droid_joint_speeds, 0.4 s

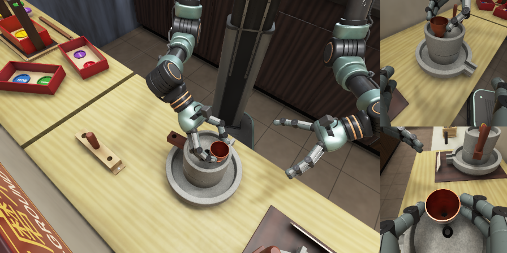R joints 10 1 96 46 -78 32, 562 -81 964, 39 69 -61, 87 -50 -2, 52, tips 0 -36 145, 12 34 146, -12 33 147. L joints 13 8 91 61 -91 16, 518 99 965, 13 -80 -59, -99 -16 -1, 126, tips 0 83 141, 12 -82 142, -12 -82 142. Torso joints 811. Base. Camera 878 -121 1491, -58 -7 -81, -17 98 4

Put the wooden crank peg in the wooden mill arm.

[-0.06, 0.20, 0.23, 0.15, -0.05, 0.18, 0.46, 0.000, -0.009, 0.000, 0.000, 0.011, 0.000, 0.000, 0.009, 0.000, 0.00, 0.00, 0.00, 0.00, 0.00, 0.00, 0.00, 0.000, 0.000, 0.000, 0.000, 0.000, 0.000, 0.000, 0.000, 0.000, 0.000, 0.000, 0.000, 0.000]
